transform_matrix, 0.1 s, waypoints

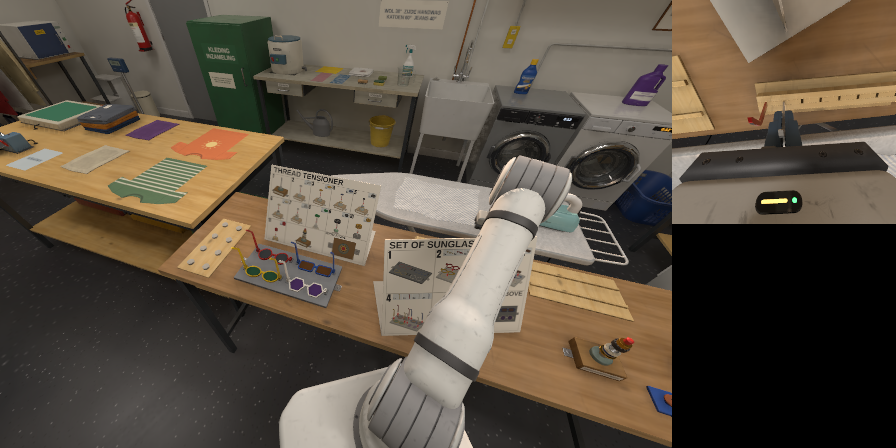R 489 -516 949, 2 -1 -100, 56 83 0, 3. Base. Head -13 44. Camera 4 132 1637, 70 -16 -69, -22 -97 0
matrix: -0.828 0.560 0.019 0.489 0.560 0.828 -0.011 -0.516 -0.022 0.002 -1.000 0.949; gripper: 0.003
base: 0.000 0.000 0.000
head: -0.226 0.767

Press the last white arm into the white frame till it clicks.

matrix: -0.828 0.560 0.015 0.513 0.560 0.828 -0.010 -0.486 -0.018 0.000 -1.000 0.982; gripper: 0.000
base: 0.001 0.000 0.000
head: -0.229 0.768
